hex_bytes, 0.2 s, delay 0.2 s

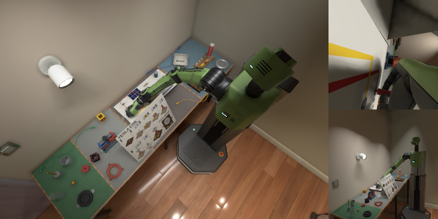R -283 1199 556, -85 52 7, -9 -1 -100, 0, tips 16 36 105, 19 56 107, 7 45 63, -10 43 56. Base. Camera 1238, 1 90 44, 100 -1 0

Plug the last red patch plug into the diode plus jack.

80D7F680B8137FB805FFF800800800800800800800800800800800800800800800
